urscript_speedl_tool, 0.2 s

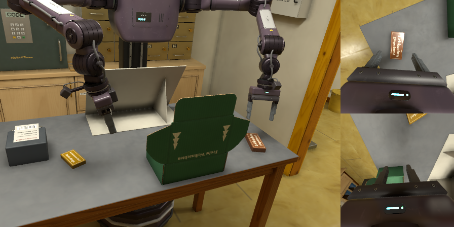R -152 419 733, 24 97 10, -39 1 92, 50. L 410 468 975, 0 98 -20, -100 0 0, 84. Base. Camera 593, 4 44 90, 100 -8 0

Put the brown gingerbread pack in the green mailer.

speedl(in_tool([0.000, 0.000, 0.000, 0.00, 0.00, 0.00]), a=5) # right
rq_move(138) # right
speedl(in_tool([-0.054, 0.003, 0.212, 0.00, 0.00, 0.00]), a=5) # left
rq_move(59) # left
set_base([0.000, 0.000, 0.00])
